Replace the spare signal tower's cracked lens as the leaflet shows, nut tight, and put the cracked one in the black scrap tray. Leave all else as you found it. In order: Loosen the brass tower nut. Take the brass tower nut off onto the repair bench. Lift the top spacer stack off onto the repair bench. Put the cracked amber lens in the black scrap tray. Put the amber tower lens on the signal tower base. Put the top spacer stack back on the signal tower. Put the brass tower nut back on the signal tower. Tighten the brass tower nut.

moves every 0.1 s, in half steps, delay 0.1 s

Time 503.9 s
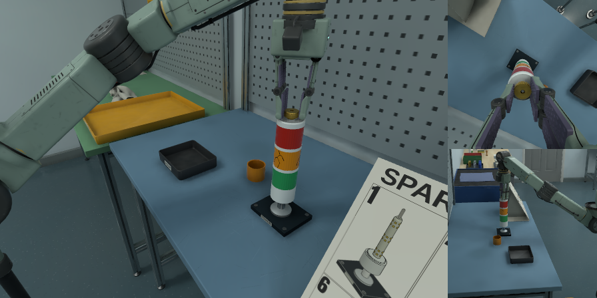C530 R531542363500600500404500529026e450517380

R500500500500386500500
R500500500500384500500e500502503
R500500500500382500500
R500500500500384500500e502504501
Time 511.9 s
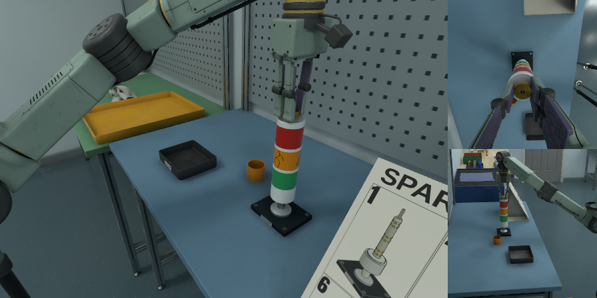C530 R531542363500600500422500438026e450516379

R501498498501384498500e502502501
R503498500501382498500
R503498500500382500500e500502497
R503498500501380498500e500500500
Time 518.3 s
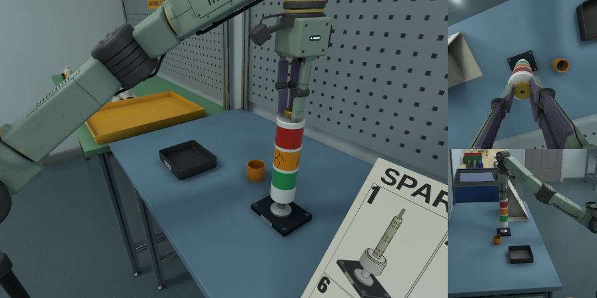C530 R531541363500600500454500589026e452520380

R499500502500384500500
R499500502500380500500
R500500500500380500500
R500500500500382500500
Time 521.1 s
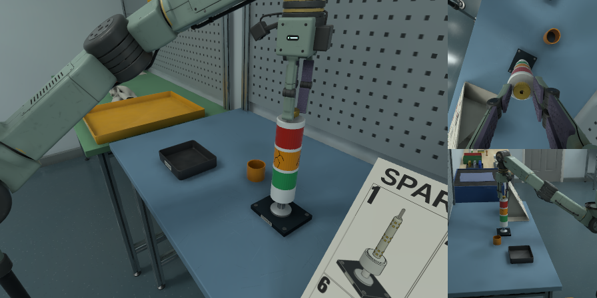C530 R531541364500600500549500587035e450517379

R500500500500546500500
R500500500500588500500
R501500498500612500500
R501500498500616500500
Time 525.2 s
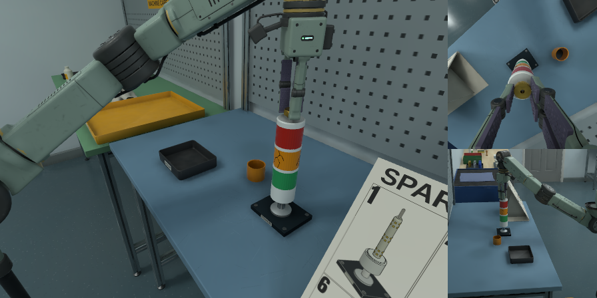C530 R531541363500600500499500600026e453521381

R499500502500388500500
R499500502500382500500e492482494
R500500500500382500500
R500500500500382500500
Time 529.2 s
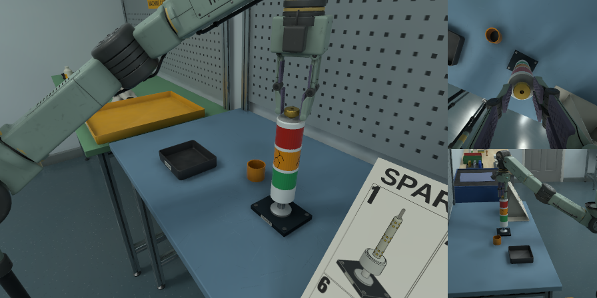C530 R531541363500600500583500444035e453520380

R499500502500616500500
R500500500500618500500e498496499
R501502498500616500500
R500500500500618500500e498498499
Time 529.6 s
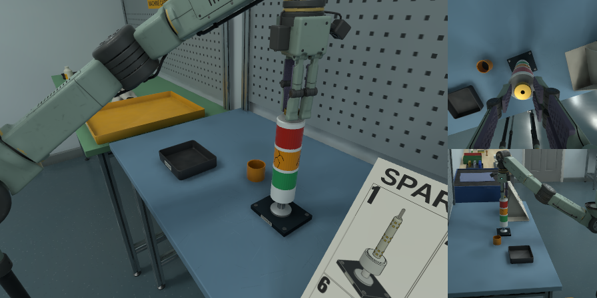C530 R531541363500600500514500401035e453521381

R500500500500616500500
R500498500500616500500e498498499
R500500500500618500500
R500500500500618500500e497496500
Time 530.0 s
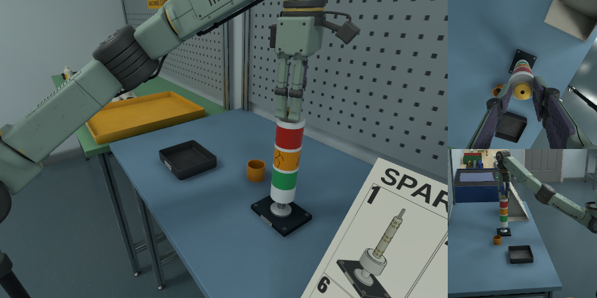C530 R531541363500600500437500422035e453521380

R500502500500618500500
R500500500501620498500e499498502
R500500500500616500500
R500498500500618500500e500496497
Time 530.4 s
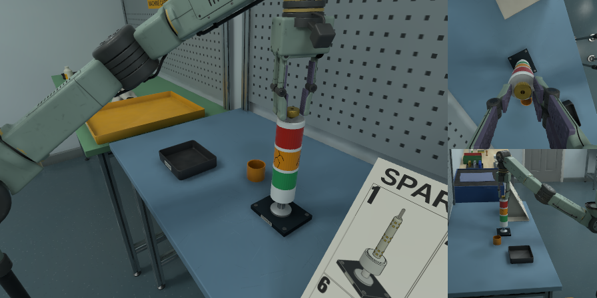C530 R531541363500600500400500494035e453521381

R500500500500618500500
R500500500500618500500e498496499
R500502500500618500500
R500500500500616500500e500498497
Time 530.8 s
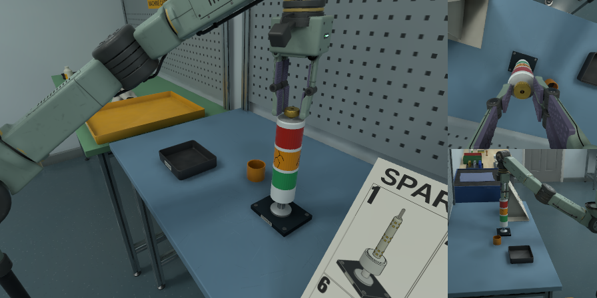C530 R531541363500600500429500570035e453521381

R500500500502616501500
R500498500501610498500e501494498
R500500500500572500500
hold
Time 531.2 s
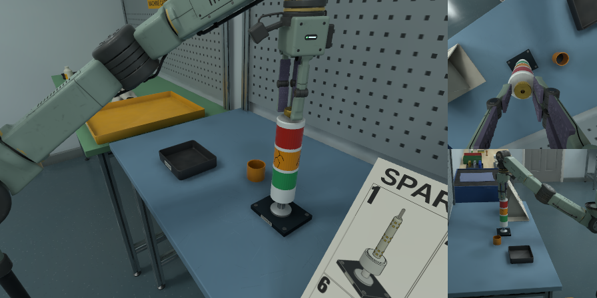C530 R531541363500600500502500600035e452520380

hold
R501500498500500500500
R500500500
hold
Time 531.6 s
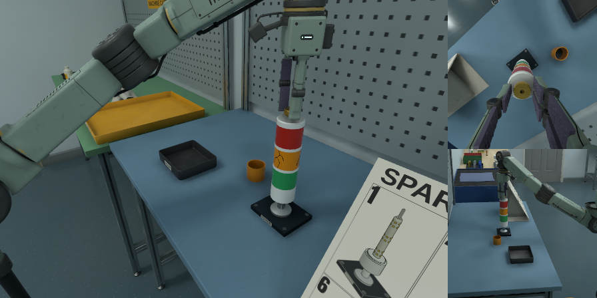C530 R531541363500600500504500600035e453521380

R500500500500500500487
hold
R500500500
hold
R500500500500498500493
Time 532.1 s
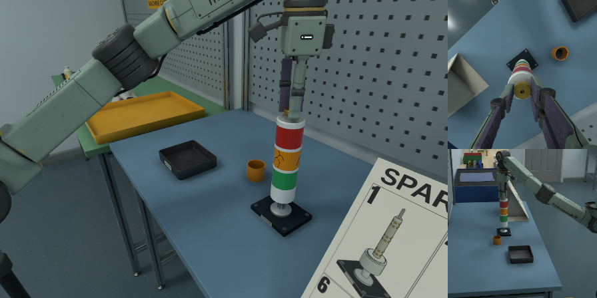C530 R531541363500600500504500600027e453521380

hold
R500500500500494500500
R500500500500462500500
R500500500500424500500
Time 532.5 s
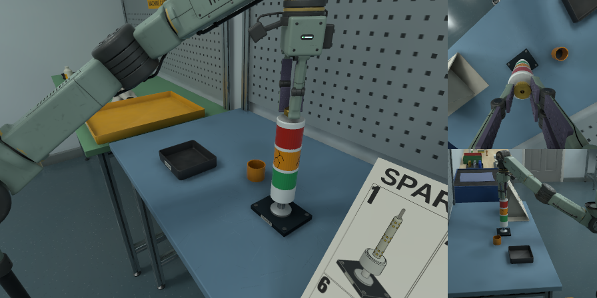C530 R531541363500600500500500600026e453520380

R500500500500404500500
R500500500500398500500
R500500500500400500500
R500500500500400500500
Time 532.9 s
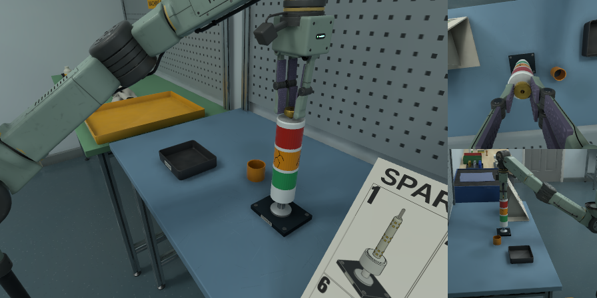C530 R531541363500600500445500583026e452519380

R500500500500398500500
R500500500500398500500
R500500500500400500500
R500500500500400500500
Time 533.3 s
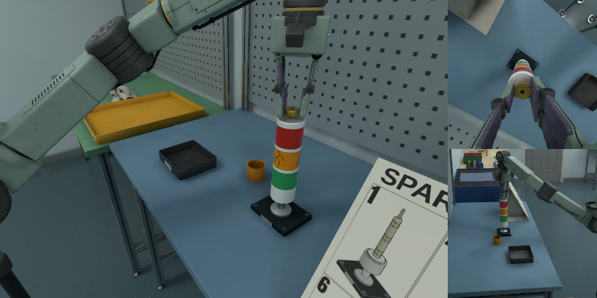C530 R531541363500600500404500527026e451517379

R500500500500400500500e500500500
R500500500500404500500
R500496500500438500500
R500492500500474500500e504502498
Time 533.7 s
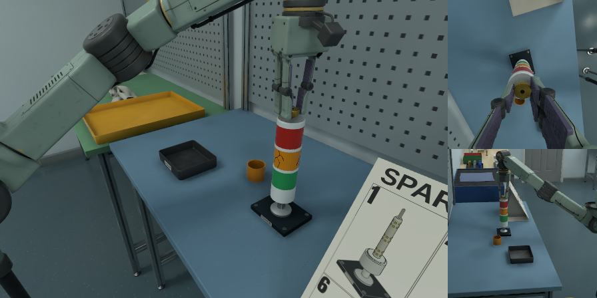C530 R531541363500600500409500459026e450516379

R500492500
hold
hold
hold
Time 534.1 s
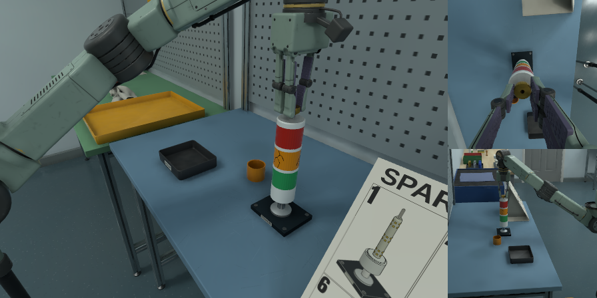C530 R531540363500600500414500449026e451517379

R500486500500500497500
R498472496499502494500e502498497
R487476481501508496500
R472492466501516498500
R456504445500526500500
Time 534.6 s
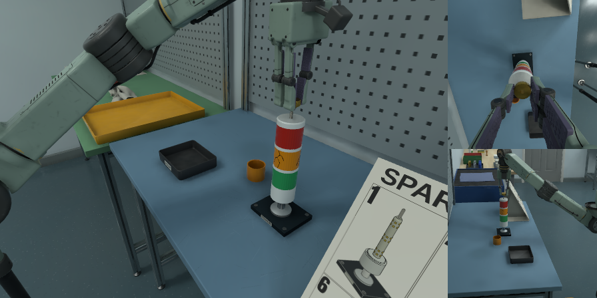C530 R530536362502600499413502450026e450516379

R447512433499532502500
R447532433499538502500
R457554446500538503500
R467580460500538503500
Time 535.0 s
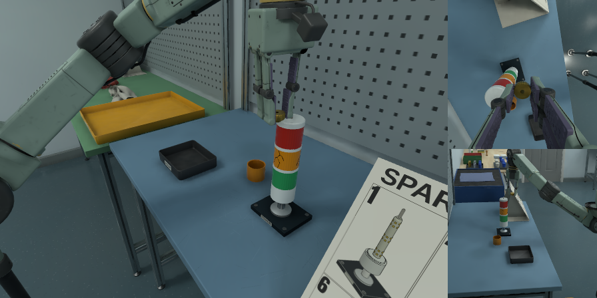C530 R519540348503600500404503474026e444517387

R476596468499538502500
R480604476498536503500
R482608477499534502500
R483610479500536503500
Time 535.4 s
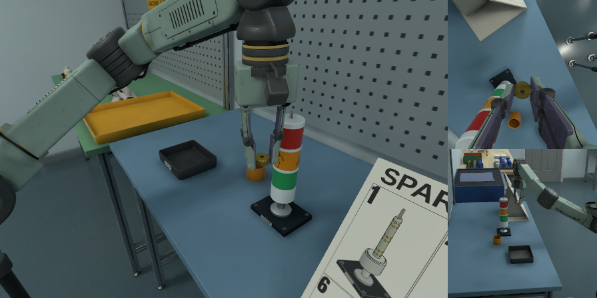C530 R515557343502600500400502497026e444524393

R483608479500536503500
R483608479499536502500
R485606482500534500500
R489602488500524500500
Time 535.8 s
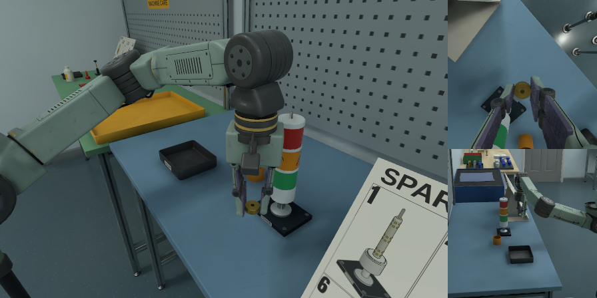C530 R511583337500600500403500525026e446538399

R493594493500512500500
R495574497
R498552499
R500526500
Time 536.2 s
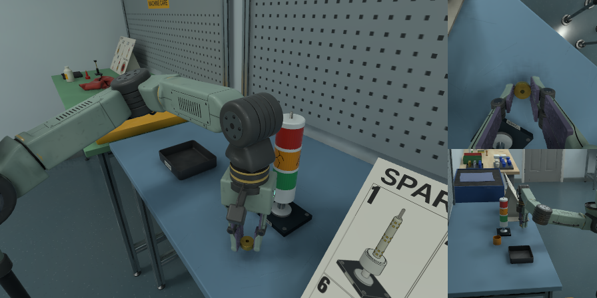C530 R509600336500600500406500533026e447546401

hold
R500502500
hold
R500502500500500500514
hold
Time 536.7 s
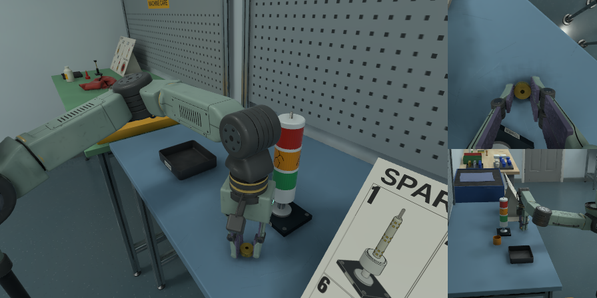C530 R510602336500600500406500533026e447546401

hold
hold
hold
hold
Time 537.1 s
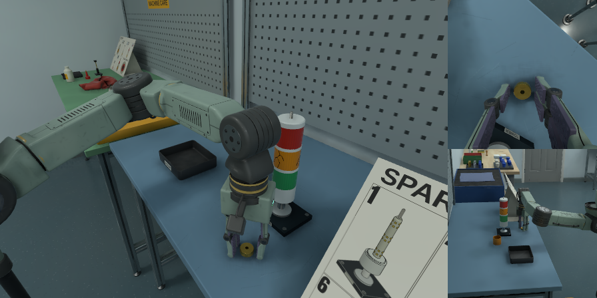C530 R510602336500600500406500533040e447547402

R500476500
R502448501500500500510
R507416507500506500500
R513400516500512500520
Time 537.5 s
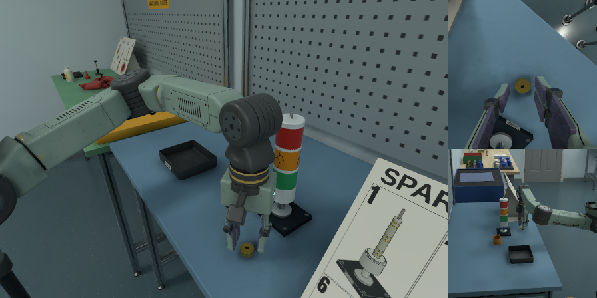C530 R510593337500600500406500534047e447542400

R522394528500520500500
R529394535500526500517
R531394539502530501500
R533398543502532501512
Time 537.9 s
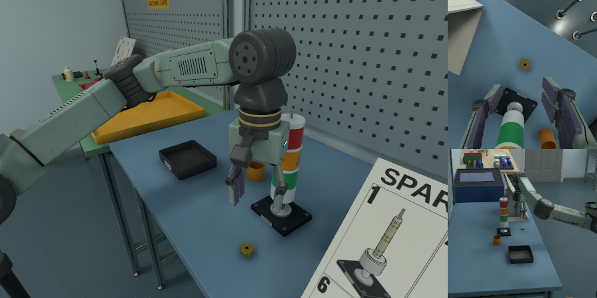C530 R515574342500600499412501547068e446536398

R539414549500528500500
R546438559500520500500
R552466565
R552488565503504500500
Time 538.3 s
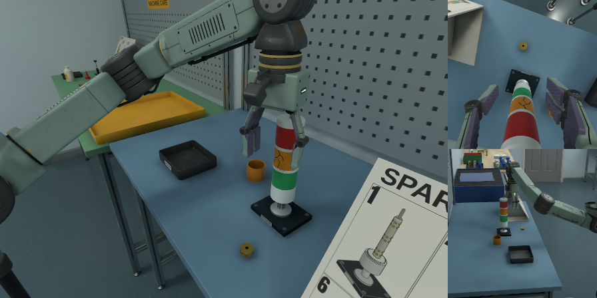C530 R523558353500600499421500562077e449531393

R544500555
R533504543503500500497
R520504524
hold
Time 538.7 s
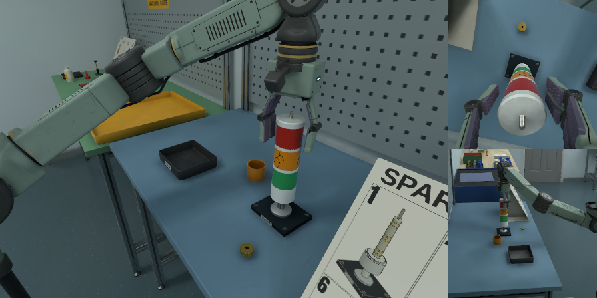C530 R531557363499600500422500562074e452531390

hold
hold
R500500503
hold
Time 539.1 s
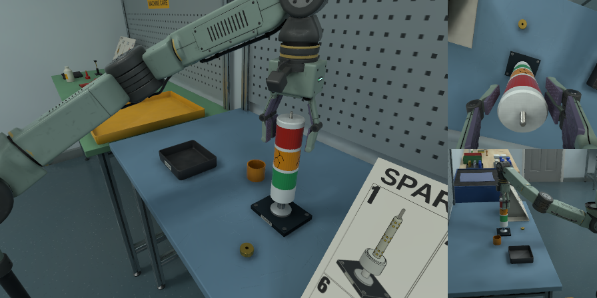C530 R531557363500600500422500562074e452531389

hold
hold
R500500500500500500474
hold
hold
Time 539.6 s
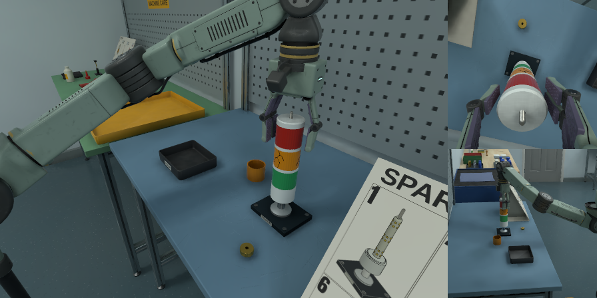C530 R531557364500600500422500562071e452531389

hold
hold
hold
hold
